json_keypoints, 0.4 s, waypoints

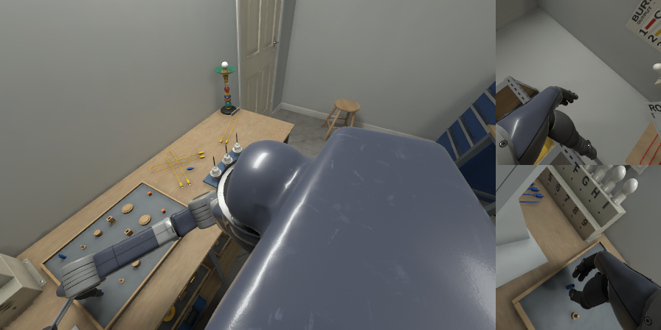R 539 5 62, -1 0 -100, 97 26 -1, 22, tips 15 29 124, 24 65 125, 6 66 125, -10 40 66, -22 39 59. L 398 459 392, 34 71 -62, -45 -46 -77, 96, tips 15 12 123, 21 -106 124, 4 -106 125, -13 -107 122, -28 -104 102. Base. Head -70 46. Camera 61 -74 722, 23 -65 -72, -94 -34 0
{"right": {"points": [540.0, 5.2, 181.9, 519.1, -0.4, 62.1, 559.2, 10.5, 61.8], "thumb": [15.2, 28.7, 124.3], "index": [23.6, 64.9, 125.2], "middle": [6.2, 65.7, 125.5], "ring": [-9.9, 40.2, 65.7], "little": [-21.6, 38.7, 59.5]}, "left": {"points": [357.7, 373.9, 466.5, 371.7, 432.4, 347.5, 424.4, 485.3, 436.2], "thumb": [15.0, 12.0, 123.1], "index": [21.1, -105.7, 124.2], "middle": [4.0, -106.2, 125.3], "ring": [-12.5, -106.9, 121.5], "little": [-28.1, -104.4, 102.2]}, "base": [0.0, 0.0, 0.000], "head": [-1.223, 0.805]}

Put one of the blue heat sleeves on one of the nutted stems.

{"right": {"points": [539.3, 1.6, 153.3, 519.7, -4.4, 33.2, 559.9, 6.5, 33.4], "thumb": [15.1, 29.2, 124.2], "index": [23.5, 64.2, 124.9], "middle": [6.2, 65.9, 125.5], "ring": [-10.0, 40.8, 64.8], "little": [-21.4, 38.6, 59.5]}, "left": {"points": [357.8, 373.7, 466.5, 371.7, 432.2, 347.6, 424.4, 485.1, 436.3]}}
